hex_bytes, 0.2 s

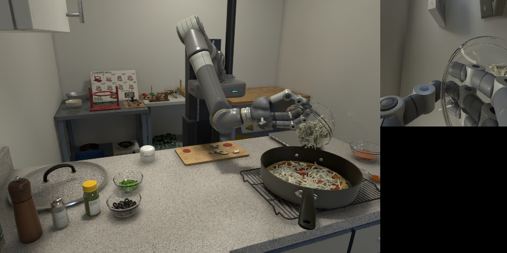R 381 222 859, 93 -27 -24, 31 94 15, 0, tips 0 -10 174, 30 14 176, 0 11 179, -30 16 180. Base. Camera 1415, 0 33 94, 100 0 0

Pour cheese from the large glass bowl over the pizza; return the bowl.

800800800800800800FFF800800800800800800800800800800800800800800800
